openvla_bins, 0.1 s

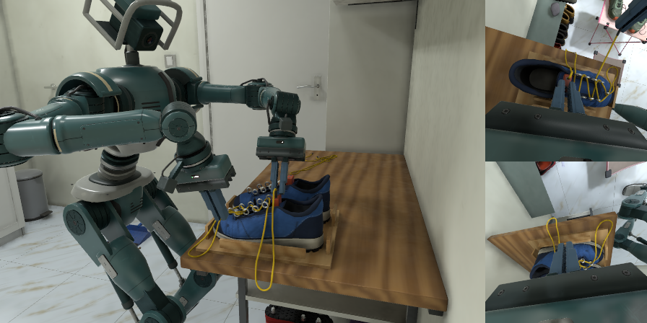R -45 104 749, 33 84 44, -90 12 43, 4. L 82 64 866, -10 97 -21, -96 -4 26, 8. Base. Camera 435, -3 -96 -27

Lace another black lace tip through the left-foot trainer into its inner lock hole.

121 128 113 125 130 130 0 128 128 128 128 128 128 20 128 128 128
